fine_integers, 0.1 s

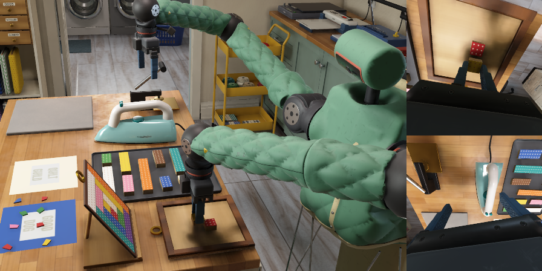R 528 -568 1135, 0 0 -100, 0 100 0, 110. L 626 23 956, 0 0 -100, 25 97 0, 28. Camera 1068 862 1669, -42 -78 -46, -89 46 3
52769,-56778,113473,-11,-31400,-30,11000,62642,2301,95591,3930,31156,-9,2843

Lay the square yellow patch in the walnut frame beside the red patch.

52779,-56784,113470,-12,-31397,-41,11000,62654,2253,94528,3938,31158,-15,2039
